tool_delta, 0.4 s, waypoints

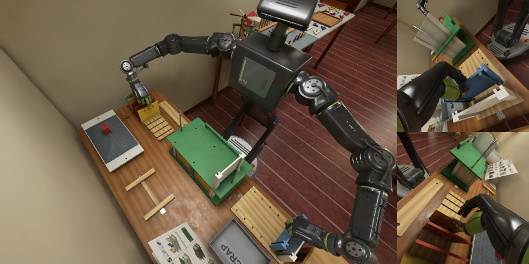R -281 787 759, 2 100 0, 64 -1 -76, 16, tips 15 31 125, 23 62 125, 6 63 125, -10 40 66, -21 39 60. L 407 796 81, -11 99 -8, 65 2 -76, 1, tips 15 -38 124, 24 -54 125, 6 -54 125, -10 -41 57, -21 -41 52. Base. Camera 939, 3 82 57, 100 -4 0

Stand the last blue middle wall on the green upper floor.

R500500500500500500501t500500500i500500500m500500500r500500500l500500499 L478445431500500500499t501487495i499507497m500506497r500499499l500500499
